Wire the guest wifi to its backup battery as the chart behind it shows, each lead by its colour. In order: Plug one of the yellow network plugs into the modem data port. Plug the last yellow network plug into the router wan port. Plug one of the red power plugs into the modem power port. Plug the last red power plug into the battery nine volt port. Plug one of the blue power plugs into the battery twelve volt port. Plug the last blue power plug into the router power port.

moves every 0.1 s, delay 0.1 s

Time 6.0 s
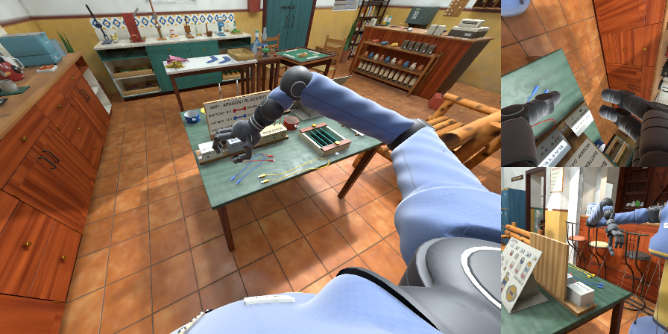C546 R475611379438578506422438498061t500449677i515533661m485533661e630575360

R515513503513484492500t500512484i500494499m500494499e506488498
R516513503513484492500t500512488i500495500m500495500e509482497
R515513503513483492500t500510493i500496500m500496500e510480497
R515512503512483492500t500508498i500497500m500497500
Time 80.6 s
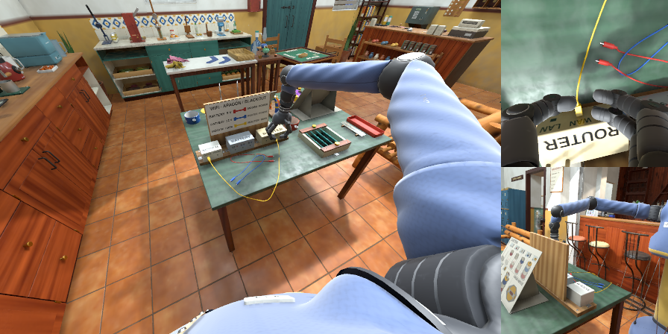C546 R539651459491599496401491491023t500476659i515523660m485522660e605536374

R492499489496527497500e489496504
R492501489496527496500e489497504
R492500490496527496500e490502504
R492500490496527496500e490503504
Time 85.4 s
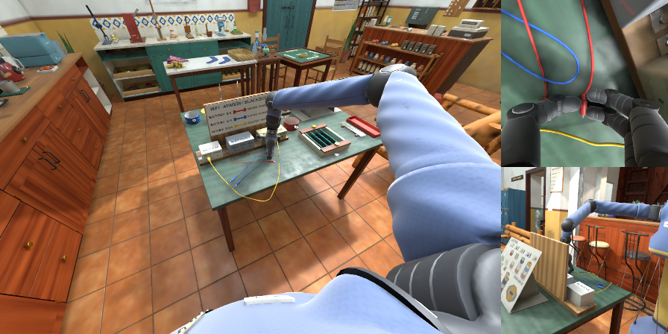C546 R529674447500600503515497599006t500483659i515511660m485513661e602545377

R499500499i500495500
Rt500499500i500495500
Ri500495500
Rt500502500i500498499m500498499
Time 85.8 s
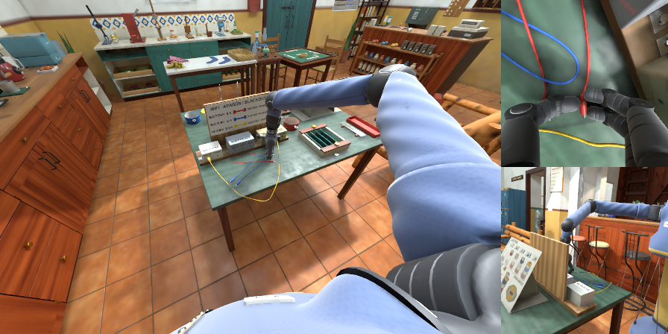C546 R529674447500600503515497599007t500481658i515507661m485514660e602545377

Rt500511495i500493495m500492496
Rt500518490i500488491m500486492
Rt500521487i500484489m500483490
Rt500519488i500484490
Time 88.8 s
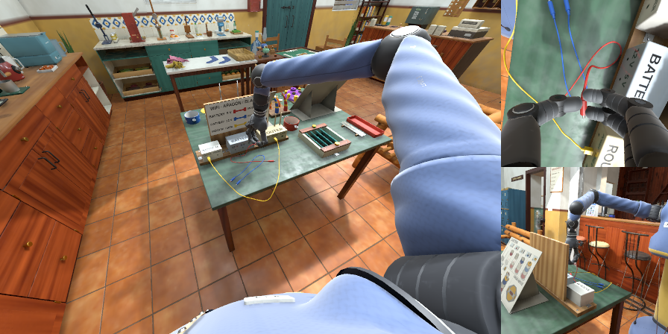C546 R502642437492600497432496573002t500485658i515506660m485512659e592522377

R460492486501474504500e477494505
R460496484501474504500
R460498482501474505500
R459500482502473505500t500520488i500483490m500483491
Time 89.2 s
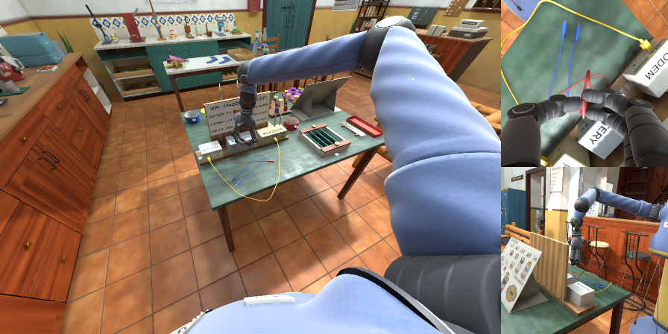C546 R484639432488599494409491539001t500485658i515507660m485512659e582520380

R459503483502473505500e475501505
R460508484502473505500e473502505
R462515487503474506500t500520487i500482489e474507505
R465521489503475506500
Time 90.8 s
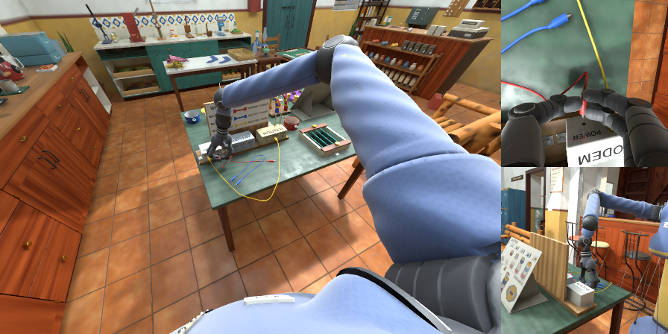C546 R454661424480597490407478470001t500485659i515507661m485511660e560530384

hold
R499500499
hold
R500499499
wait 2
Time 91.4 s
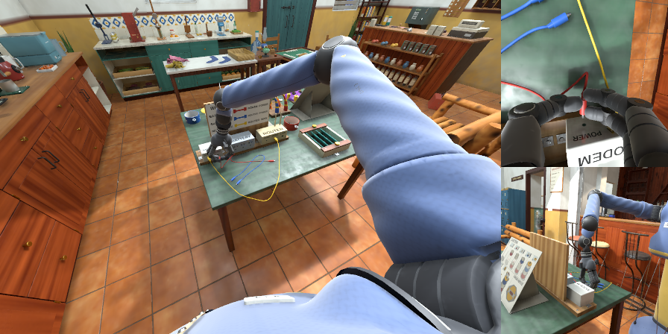C546 R454661424480597490407478470001t500485659i515507661m485511660e560530385

hold
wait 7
R499499500500499500500
R498499502501496501500
R497499504501494501500
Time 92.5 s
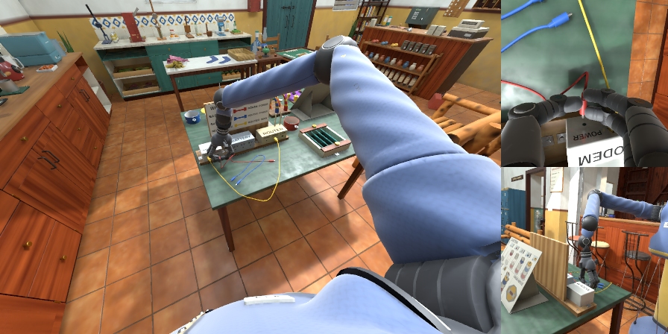C546 R454662425480597490408478468001t500485659i515507661m485511660e559530385

R497498504501494501500
R498498503
R498499502
R498499502
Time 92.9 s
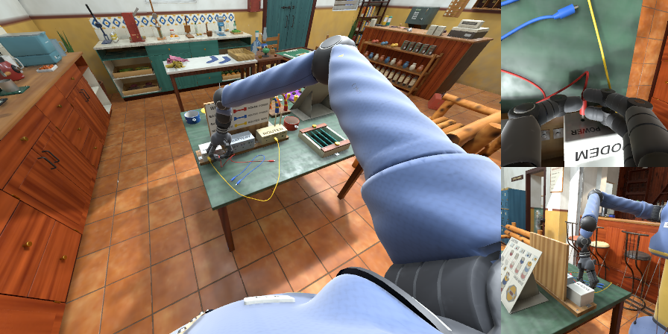C546 R453662427480597489410477463001t500485659i515507661m485511660e558530385

R497498503
R497498504
R497498504
hold
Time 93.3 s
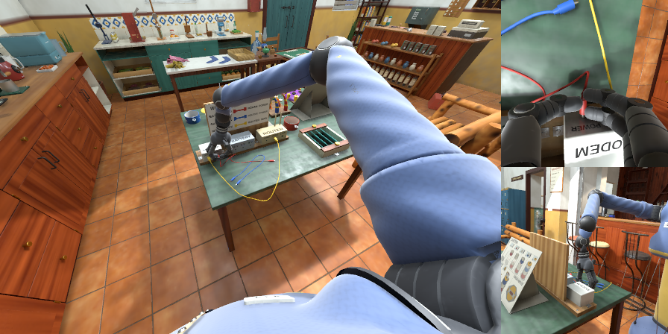C546 R453662428480597489410477463001t500485659i515507661m485511660e556530385

R499499499
R500499499t500521486i500481488m500483490
hold
hold
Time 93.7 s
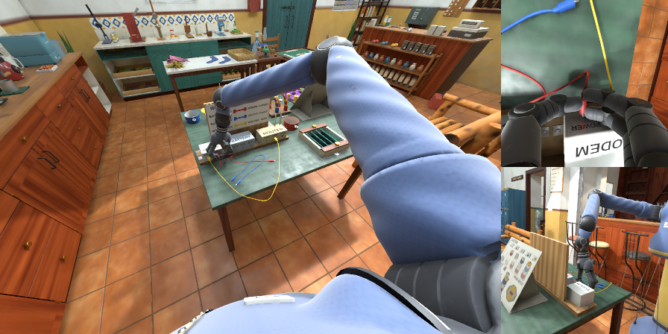C546 R453662428479597490410477462001t500485659i515507661m485511660e557530385

hold
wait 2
R500499500502497501500
R500500502504494502500
R499500504504493502500
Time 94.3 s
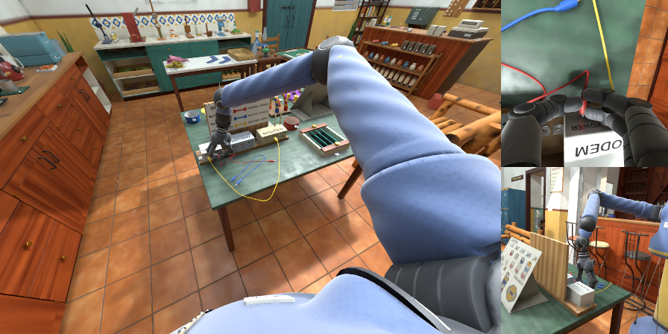C546 R453662429478597492412477458001t500485659i515507661m485511660e558530385

R499499506504494501500
R497499508503496501500
R496499509
R495499510
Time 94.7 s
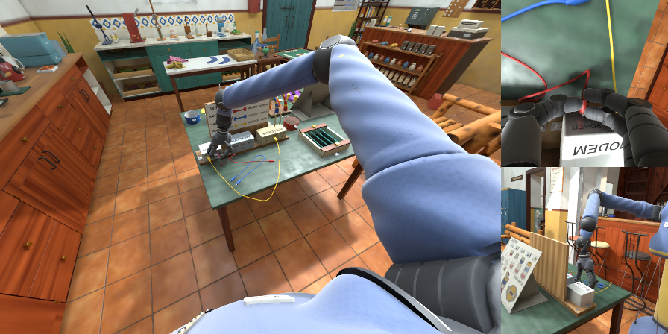C546 R453662430478597494416477451001t500485659i515507661m485511660e558530385

R494498512
hold
hold
R500499500
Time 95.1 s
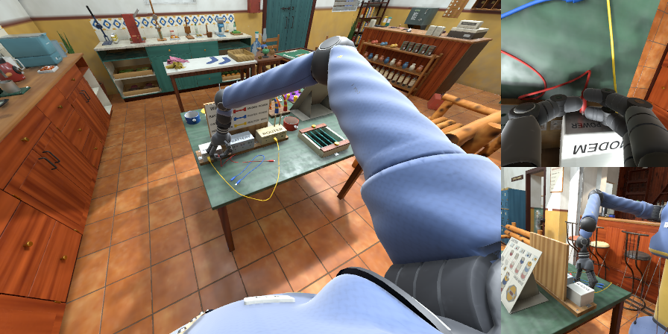C546 R452662431478597494416477451001t500485659i515507662m485511660e557530386

hold
hold
hold
hold
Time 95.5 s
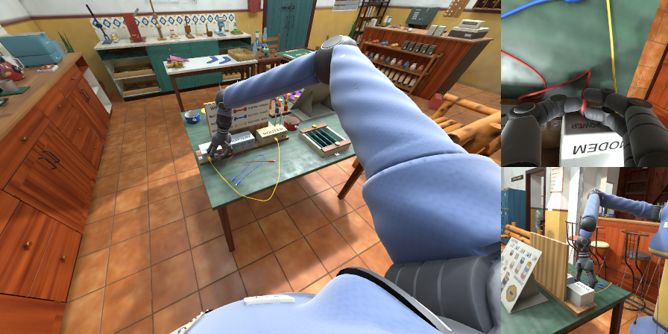C546 R453662430477597494416477451001t500485660i515507662m485511660e559530385

hold
hold
hold
hold
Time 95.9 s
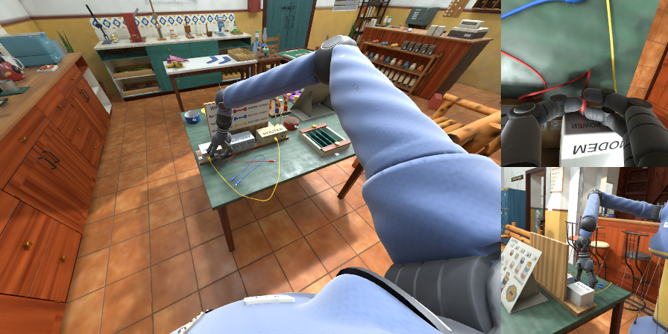C546 R453662430477597494416477451001t500485660i515507662m485511660e559530385

R499498500498502499500
R499497500496504498500
R499497499496504498500
R499497499497504498500
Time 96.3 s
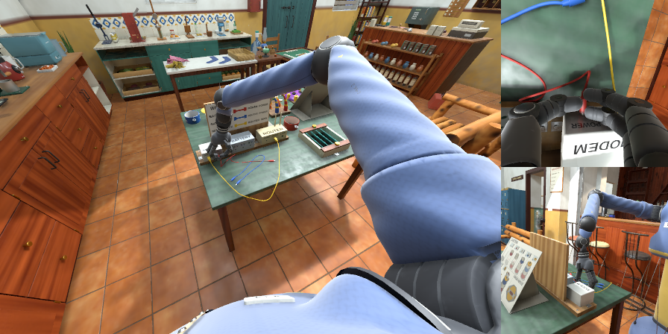C546 R453662429479597491413477456001t500485660i515507662m485511660e557530385

hold
hold
hold
R500498498
hold
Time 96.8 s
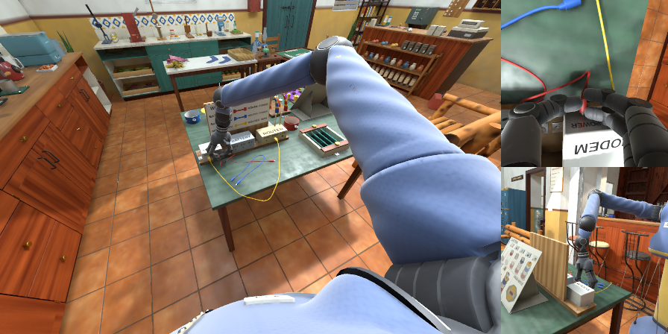C546 R453661429480597490412477458001t500485660i515507662m485511660e556530385

R500499498
hold
hold
hold
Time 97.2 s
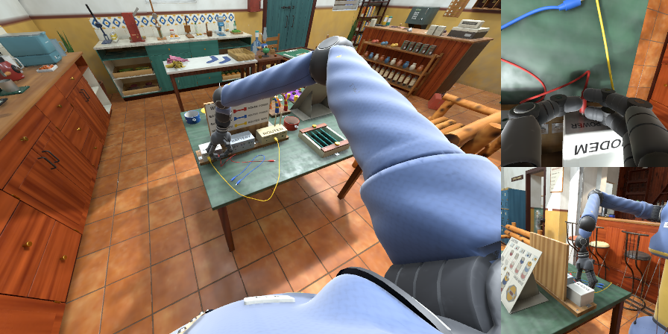C546 R453661429480597490412477458001t500485660i515507662m485511660e557530385

hold
hold
hold
R500498499
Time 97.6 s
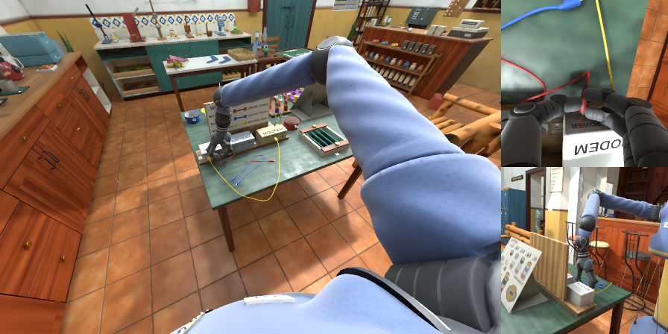C546 R453661429480597490412477458001t500485660i515507662m485511660e557530385

R499498500
R498498502
R498498503
R498498504500500500500
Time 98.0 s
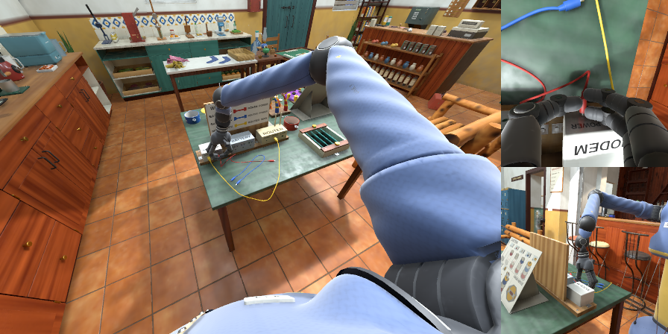C546 R453661429480597490412477458001t500485660i515507662m485511660e556530385

R498498504
R498498504
hold
hold
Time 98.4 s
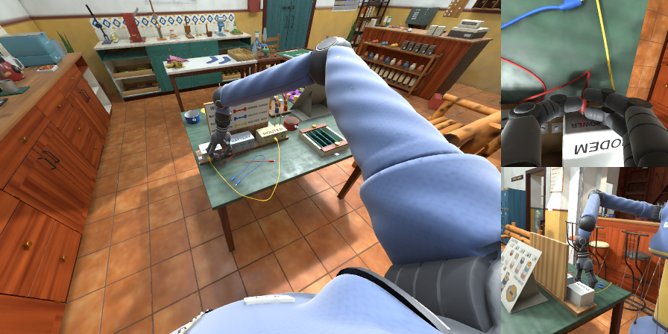C546 R453662430480597490412477457001t500485660i515507662m485511660e556531385

R499498501
R501498497
R504496489
R508495482500499500500
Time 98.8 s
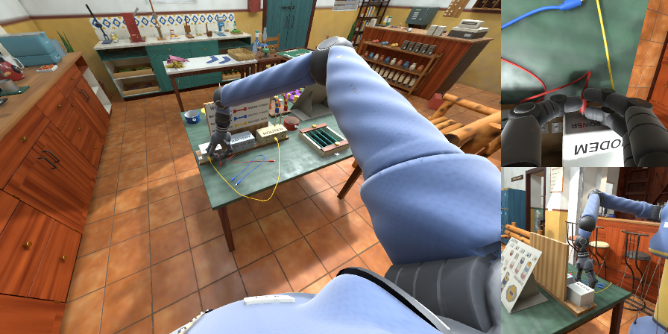C546 R454661427480597490412477458001t500485660i515507662m485511660e558530384

R510494479502494500500e512490498
R510495479503487499500e503488498
R508497483505480498500e496487498
R508501488506475498500e491486498
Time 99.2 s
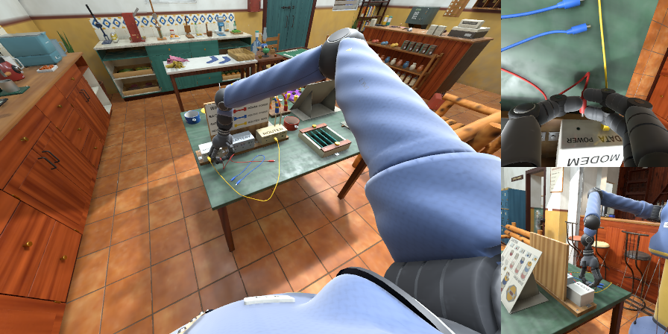C546 R458660420483598492421481441001t500485660i515507662m485511660e561524384

R508502489506473497500e491488498
R508502490506473497500e495500500
R507503490505472497500e494500500
R507503491505472496500e493502501
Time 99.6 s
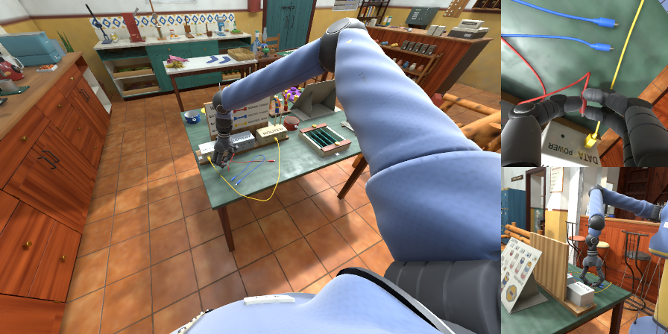C546 R462661415489599494452490413001t500485660i515507662m485511660e559520383

R504504493505472496500e492507502
R503509495504472496500e487504501
R501512498504473496500e486510502
R500512500503476496500e487514503
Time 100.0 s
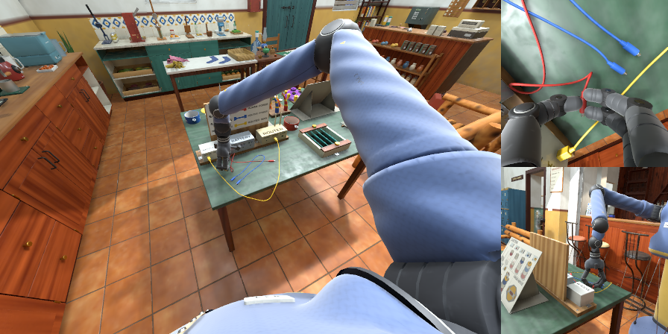C546 R463665414497600498492498400001t500485660i515507662m485511660e555522384

R500514500502484497500
R500512499501491498500
R500509498501496499500
R499505499
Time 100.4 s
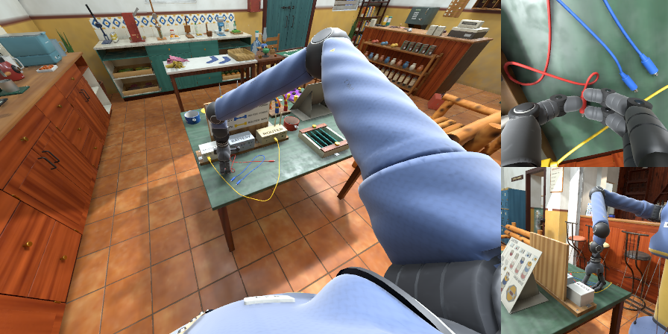C546 R464672414500600500510500400001t500485660i515507662m485511660e551526384

hold
hold
hold
hold
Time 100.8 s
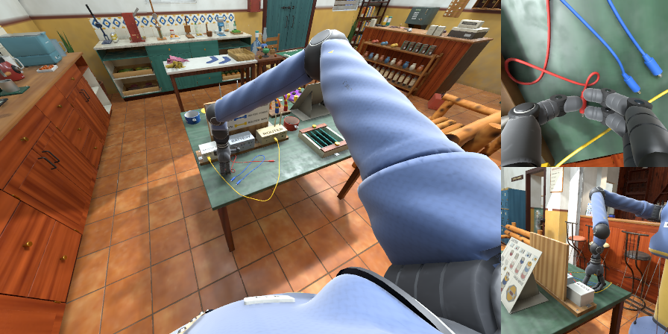C546 R464672414500600500509500400001t500485660i515507662m485511660e551527384

hold
hold
R499498499
hold
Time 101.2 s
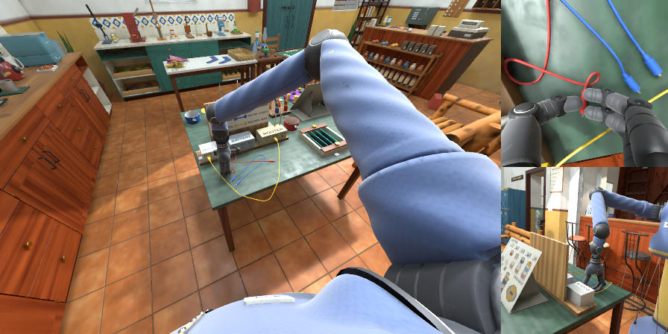C546 R464672414500600500509500400001t500485660i515507662m485511660e551526384

hold
hold
R499499499t500519486i500482488m500485491
R499500499t500510492i500493493m500494495
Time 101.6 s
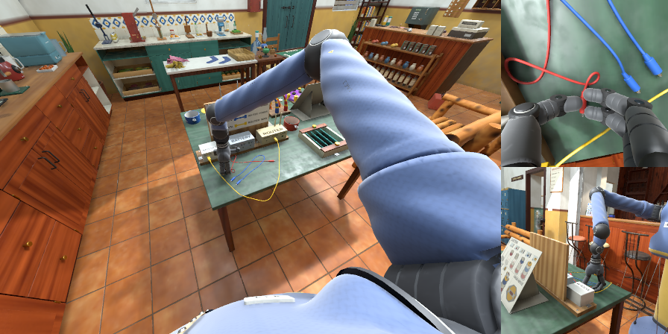C546 R464672414500600500509500400001t500485660i515507662m485511660e551526384

R500501499t500499498i500506497m500504499
R502501499t500495500i500511499m500508500
Rt500494500i500511500m500508501
R501500499t500494501i500510501m500506501
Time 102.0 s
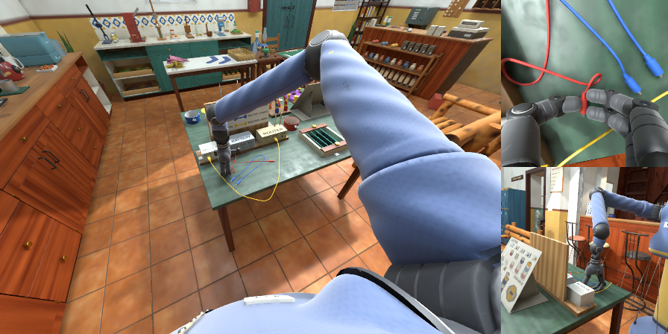C546 R464673414500600500509500400013t500481659i515516660m485517660e551527384

Rt500498500i500503500m500502500
hold
Rt500501500i500498500m500499500
hold
R500498499500499500500
R501499500499495500500
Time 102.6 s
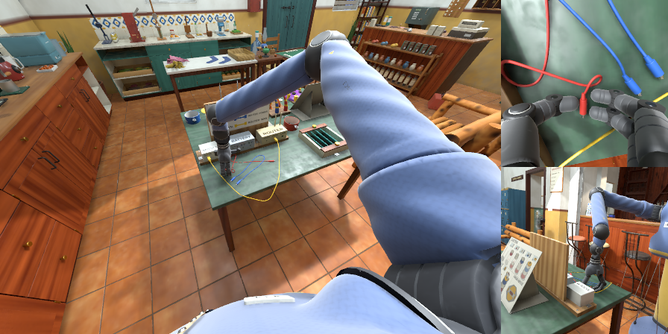C546 R464673414500600500510500400016t500480659i515519660m485519660e551527384

R502500502497492499500
R501500501498494499500
Rt500503500i500496500m500496500
R500500499t500504500i500495500m500495500
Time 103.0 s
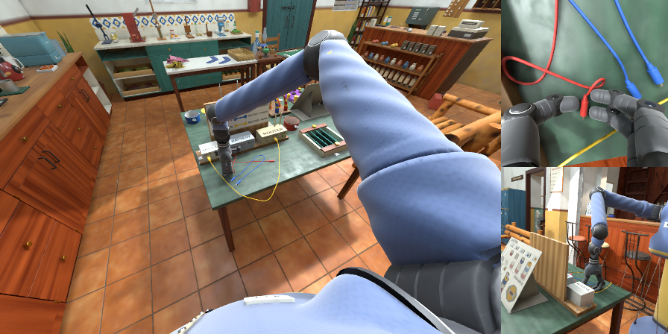C546 R465673415501600497518497402015t500480658i515518660m485519660e550527384

Ri500495500m500495500
Rt500503501i500495500m500495500
Rt500498501i500495500m500499500
Ri500494500
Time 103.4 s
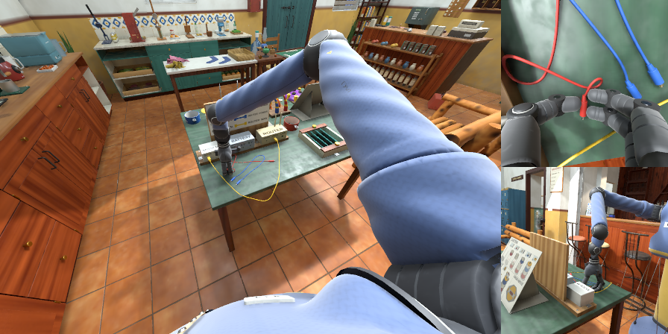C546 R465673415501600497518497402007t500484659i515513661m485514661e550527384

Rt500498500i500494499
Ri500494499
Ri500494499
R499499499i500494500
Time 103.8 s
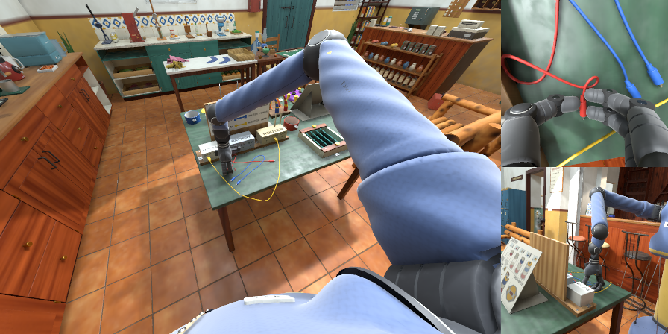C546 R465673415501600497518497402007t500482658i515508660m485514660e550527384

Rt500504499i500497499m500497499
Rt500512494i500492494m500490495
R500500499t500520489i500487490m500484491
Rt500521487i500484489m500483490
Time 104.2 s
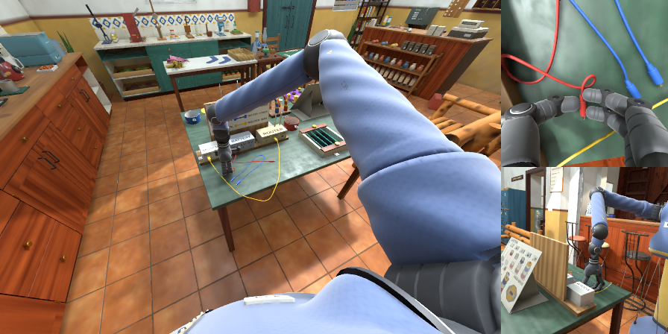C546 R465673415501600497518497402003t500483658i515506660m485512660e550527384

hold
Rt500518489i500486491m500485492
Rt500515491i500487492m500487493
Rt500513493i500489494m500489495
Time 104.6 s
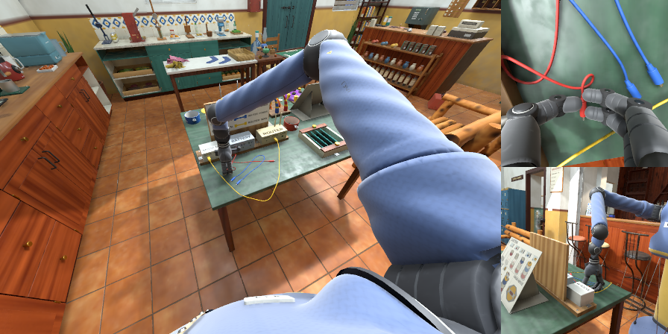C546 R465673415501600497518497402001t500485658i515506660m485512660e550527384

Rt500511494i500490495m500490495
Rt500509496i500492496m500492497
Rt500507497i500494497m500494497
Rt500505498i500496498m500496498
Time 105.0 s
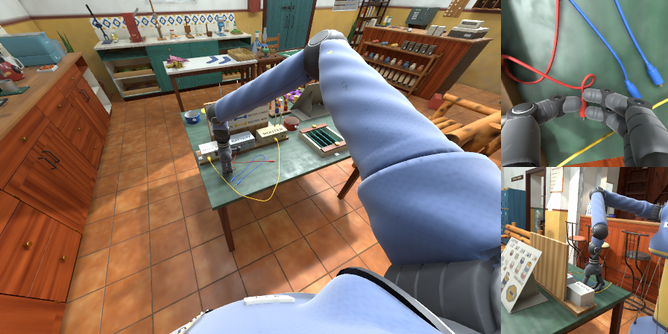C546 R465673415501600497518497402002t500484658i515506660m485512660e550527384

Rt500503499i500497499m500497499
hold
Ri500496498
hold
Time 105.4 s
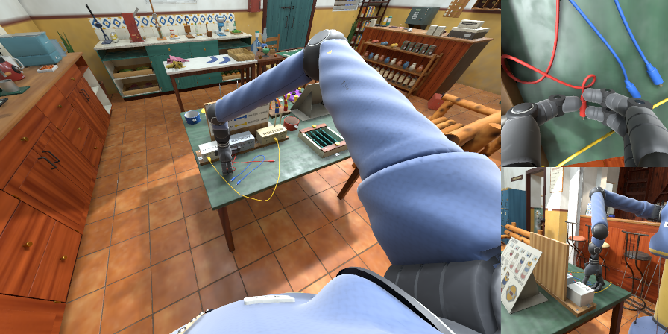C546 R465673415501600497518497402003t500483659i515507661m485512661e550527384

Rm500496498
hold
hold
hold
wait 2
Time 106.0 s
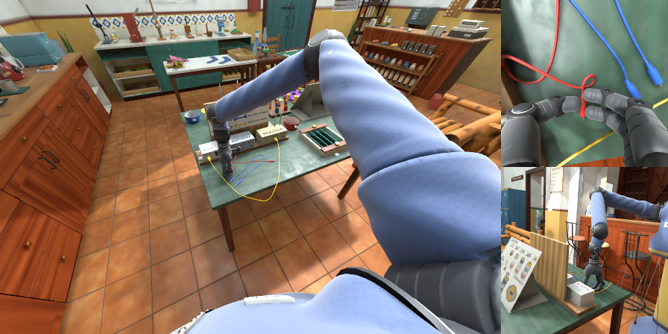C546 R465673415501600497518497402003t500483659i515506660m485512660e550527384

hold
hold
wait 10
R499499499
hold
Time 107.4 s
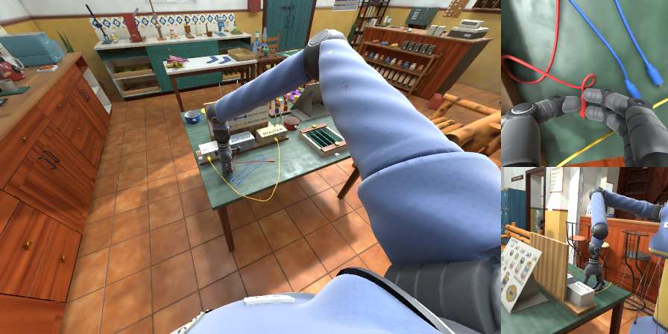C546 R465673415501600497518497402003t500483659i515506660m485512660e550526384

R500499499
hold
R499499499
hold
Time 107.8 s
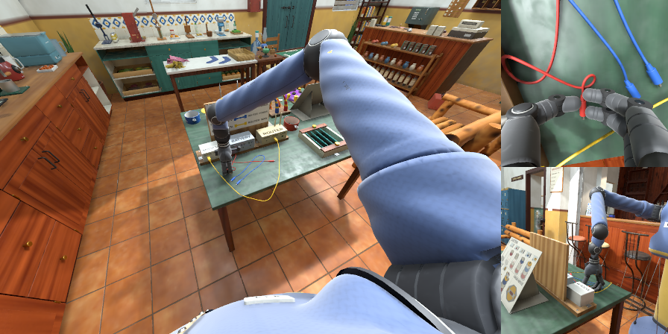C546 R465673415501600497518497402004t500483659i515506661m485512660e550526384

hold
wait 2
Rt500503499i500499499m500498499
Rt500500499i500506499m500502499
Rt500497500i500511500m500506500
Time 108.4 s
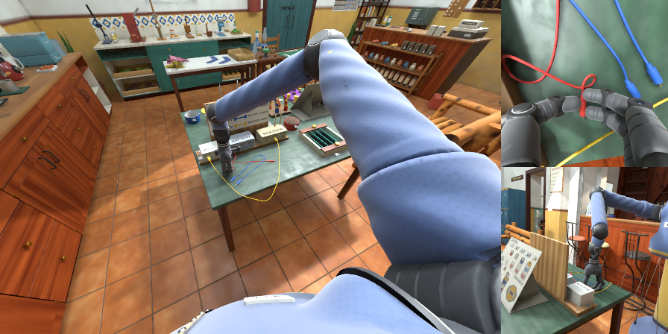C546 R465673415501600497518497402005t500483659i515508660m485513660e550526384

Ri500511500
Rt500497500i500508500m500505500
Ri500503500m500502500
R500498499
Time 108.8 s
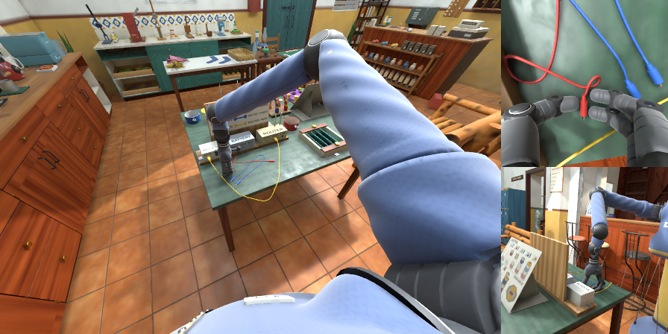C546 R465673415501600497518497402016t500480659i515519660m485519660e550527384

hold
R500500499
R500503499e504513502
hold
R500502498t500500501
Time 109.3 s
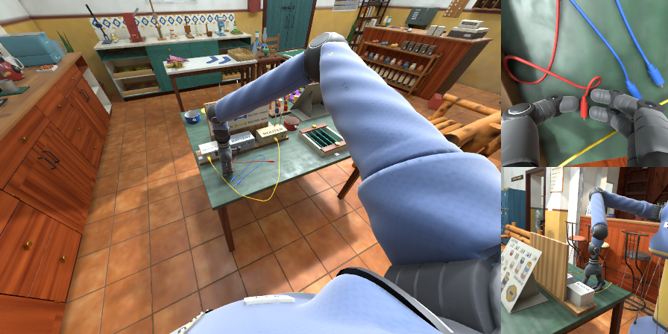C546 R465673415501600498518498402016t500480658i515519660m485519660e552529385

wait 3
R499501498
R498501498t500504501i500495500m500495500
hold
Rt500504501i500495500m500495500
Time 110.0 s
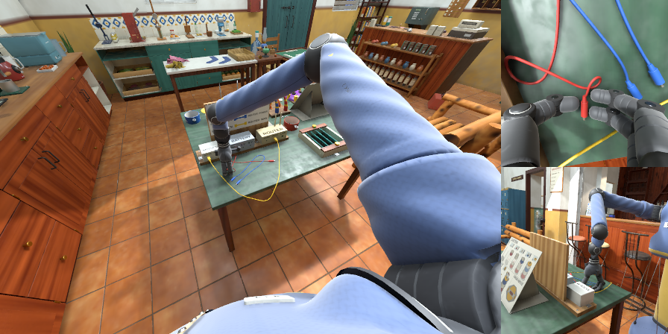C546 R465673415501600498518498402012t500482658i515517660m485517660e551529385

R500500498t500503501i500495500m500495500
Rt500498501i500495500m500500499
Rt500498500i500494500m500501500
Ri500494499
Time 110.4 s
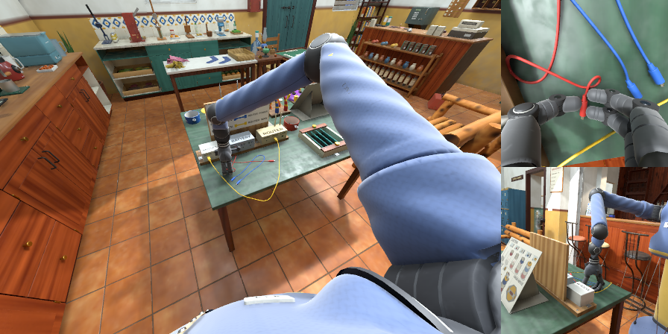C546 R465673415501600498518498402007t500484659i515512661m485514660e551528385

R499501498i500494499
Ri500494499
hold
R499500499t500503499i500498499m500498499
